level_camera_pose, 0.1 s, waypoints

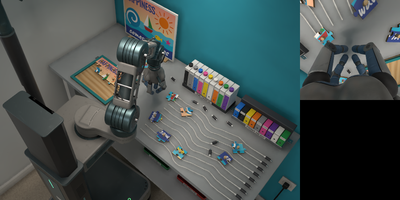R 27 1203 1055, 0 100 0, -91 0 42, 22, tips 0 -21 157, 21 0 157, 0 21 158, -20 0 157. Base. Camera 1270, 0 77 63, 100 -1 0
R507801514500600500409500542022t500500500i500500500m500500500r500500500 B500500500

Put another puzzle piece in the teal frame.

R515800509501600500408501540022i499500500
